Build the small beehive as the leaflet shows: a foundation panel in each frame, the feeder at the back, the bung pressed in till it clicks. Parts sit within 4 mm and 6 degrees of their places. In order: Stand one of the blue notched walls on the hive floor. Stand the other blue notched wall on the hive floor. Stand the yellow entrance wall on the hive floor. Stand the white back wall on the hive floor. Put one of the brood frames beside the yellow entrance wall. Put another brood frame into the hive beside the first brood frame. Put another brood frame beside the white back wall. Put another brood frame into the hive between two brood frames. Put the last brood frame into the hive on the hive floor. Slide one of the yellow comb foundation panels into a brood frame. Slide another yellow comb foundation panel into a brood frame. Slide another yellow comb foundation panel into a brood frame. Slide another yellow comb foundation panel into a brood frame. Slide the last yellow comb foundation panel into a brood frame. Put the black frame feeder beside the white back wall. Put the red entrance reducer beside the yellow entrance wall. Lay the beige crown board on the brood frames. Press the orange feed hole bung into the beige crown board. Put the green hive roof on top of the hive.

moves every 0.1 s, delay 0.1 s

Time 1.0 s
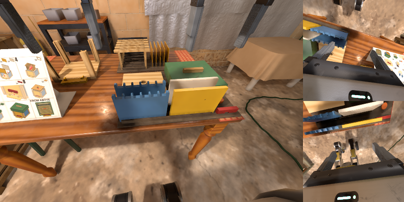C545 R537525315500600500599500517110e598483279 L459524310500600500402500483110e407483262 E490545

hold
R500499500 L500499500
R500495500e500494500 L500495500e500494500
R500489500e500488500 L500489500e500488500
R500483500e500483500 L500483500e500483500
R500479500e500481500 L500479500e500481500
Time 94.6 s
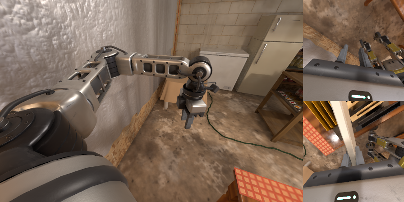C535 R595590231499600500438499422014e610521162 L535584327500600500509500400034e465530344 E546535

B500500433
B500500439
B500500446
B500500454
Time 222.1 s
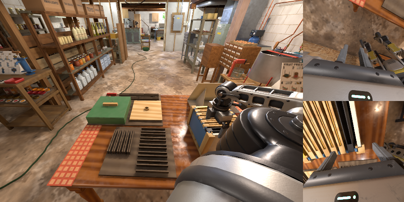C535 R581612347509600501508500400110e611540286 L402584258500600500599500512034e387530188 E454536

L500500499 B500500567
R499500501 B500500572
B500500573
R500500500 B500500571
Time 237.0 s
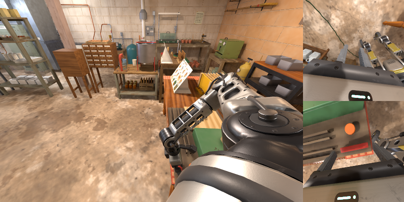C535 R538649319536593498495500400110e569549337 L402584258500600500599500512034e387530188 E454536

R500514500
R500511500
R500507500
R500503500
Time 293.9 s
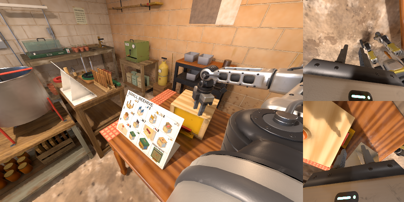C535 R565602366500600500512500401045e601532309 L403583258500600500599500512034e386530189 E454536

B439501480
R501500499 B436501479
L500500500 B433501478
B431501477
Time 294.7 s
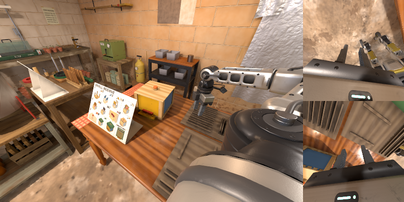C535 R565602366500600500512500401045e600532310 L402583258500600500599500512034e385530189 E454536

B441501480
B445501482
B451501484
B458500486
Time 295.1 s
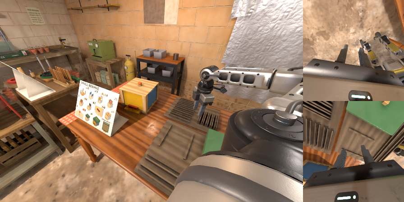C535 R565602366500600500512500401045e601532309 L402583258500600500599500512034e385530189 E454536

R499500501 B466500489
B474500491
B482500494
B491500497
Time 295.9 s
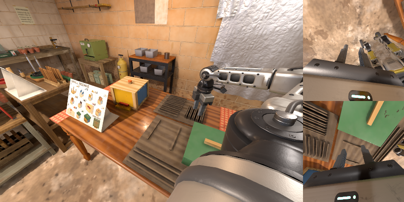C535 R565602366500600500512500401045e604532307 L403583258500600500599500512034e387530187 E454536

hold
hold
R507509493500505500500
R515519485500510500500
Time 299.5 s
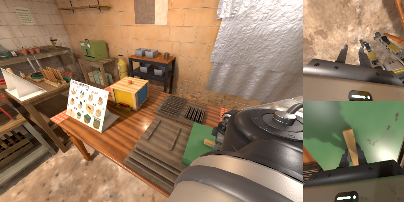C535 R590642339500600500452500412022e609533295 L403584258500600500599500512034e387530188 E454536

R498459500e506486476
R494449499e505484473
R487448499e503484477
R481452498500501500500e501485483
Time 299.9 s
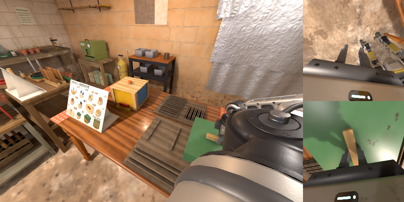C535 R589626339500600500452500412022e611527286 L402584258500600500599500512034e387530188 E454536

R477454498500502500500e500488488
R476454498e500490489
R476454498501501501500e499493492
R476454498
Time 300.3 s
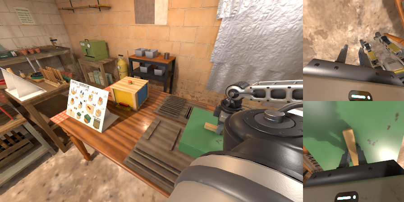C535 R580606338501600500450500413022e611521280 L402584258500600500599500512034e387530187 E454536

R476453498500501500500
R476454498500501500500
R476456498501501500500e499498504
R478458498501501500500e499500507
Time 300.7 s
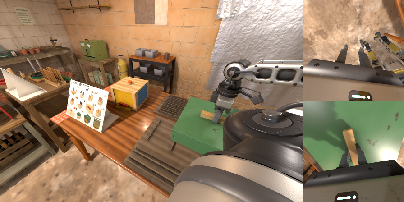C535 R569586337501600500449500414022e610518279 L403584258500600500599500512034e387530188 E454536

R482464499500501501500
R486472500
R490481500
R494488499
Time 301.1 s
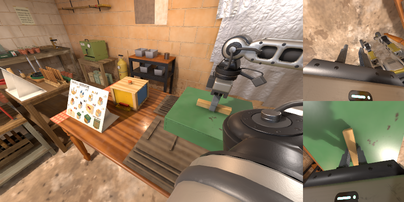C535 R561570336500600500447500415022e610517283 L403584258500600500599500512034e387530188 E454536

R497493499
hold
hold
hold
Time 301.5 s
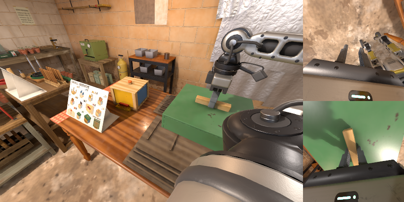C535 R560567336500600500448500415022e609517284 L403584258500600500599500512034e387530187 E454536

B503500501
B509500503
B517500506
B526500509
B535500512
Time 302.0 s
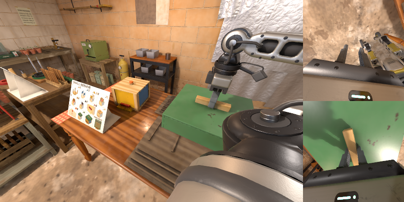C535 R560567336500600500448500415022e609517284 L402584258500600500599500512034e387530188 E454536

B543501515
B550501518
B556501520
R499498501 B561501521
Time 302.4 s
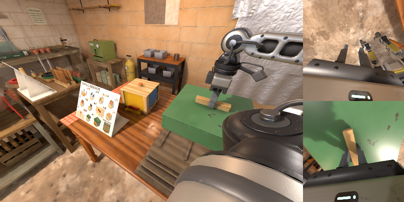C535 R560567336500600500448500415022e609517284 L402584258500600500599500512034e387530188 E454536

B564501522
B567502524
B568502524
B568502524
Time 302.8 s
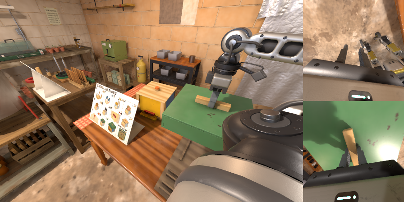C535 R559567336500600500448500415022e609517284 L402584258500600500599500512034e387530187 E454536

B567501524
L500500499 B565501523
B561501521
R500498499 B556501520
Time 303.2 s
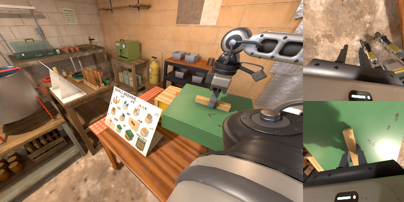C535 R560567336500600500448500415022e609517284 L402584258500600500599500512034e387530187 E454536

B550501518
B543501515
B536501512
B528500510
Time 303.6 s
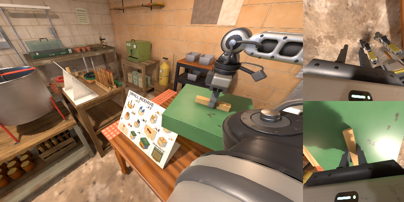C535 R560567336500600500448500415022e610517284 L403584258500600500599500512034e387530187 E454536

B519500507
B510500504
L501499499
hold
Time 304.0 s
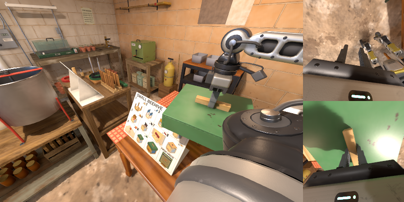C535 R560567336500600500448500415022e610517283 L403584258500600500599500512034e387530187 E454536

hold
hold
hold
R507501512500501500500
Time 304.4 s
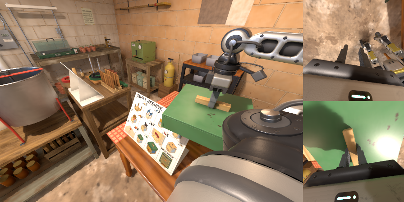C535 R560567336500600500448500415022e609517284 L402584258500600500599500512034e387530187 E454536

R514504525500502500500
R520505537500503500500
R524505544
R526504548501503499500
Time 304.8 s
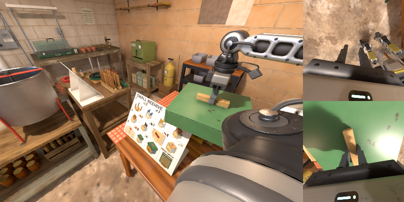C535 R565569346499600499446499416022e608517288 L402584258500600500599500512034e387530187 E454536

R526503548501504499500e492509529
R526502548501503500500
R526502548501503500500
R525504548501503499500
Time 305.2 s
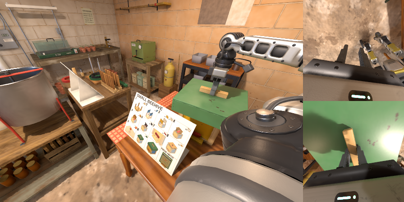C535 R576572367499600499442499418022e605520301 L402584258500600500599500512034e387530187 E454536

R525508547501503499500
R523516543501503500500
R520523538501503500500
R516524531501502499500
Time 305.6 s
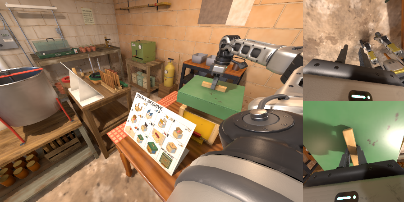C535 R587577387499600499439499421022e597527316 L402584258500600500599500512034e387530187 E454536

R512520523501502499500
R507514513
R504509505
hold
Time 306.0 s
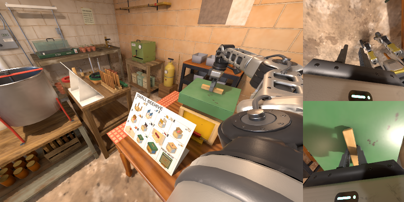C535 R593587397500600500436500423022e589534325 L402584258500600500599500512034e387530187 E454536

R500499500
hold
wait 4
R500496499
hold
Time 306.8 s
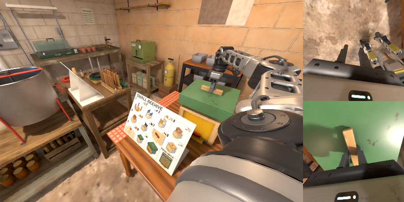C535 R593589398500600500436500423022e588534326 L402584258500600500599500512034e387530187 E454536

hold
R500498499
hold
R500499499
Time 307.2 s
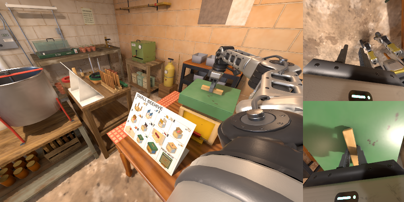C535 R593588398500600500437500423022e588534325 L402584258500600500599500512034e387530187 E454536

R500508499
R500517499
R499519499
R499516499
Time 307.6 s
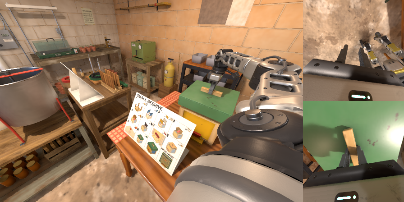C535 R593593398500600501436500423022e588534325 L402584258500600500599500512034e387530187 E454536

R500513499
R500512499
R500512499
R500510499
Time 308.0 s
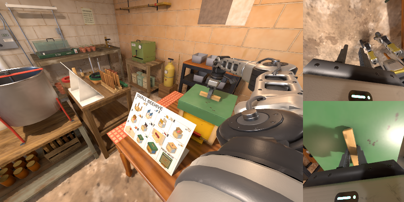C535 R593600398500600501436500423022e588536326 L402584258500600500599500512034e387530187 E454536

R500508499
R500506500
R500502500
hold
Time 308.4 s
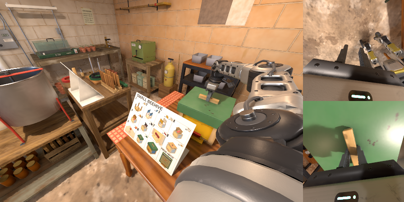C535 R593605397500600500436500423022e587537327 L402584258500600500599500512034e387530187 E454536

hold
R500502500500500500518
hold
hold
hold
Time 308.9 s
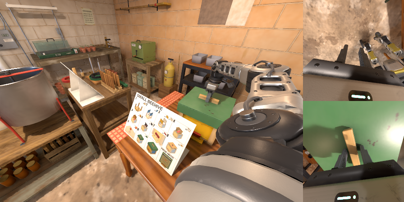C535 R593605398500600500436500423040e587537327 L403584258500600500599500512034e387530188 E454536

R499493499
R498482499
R493471496
R484463491
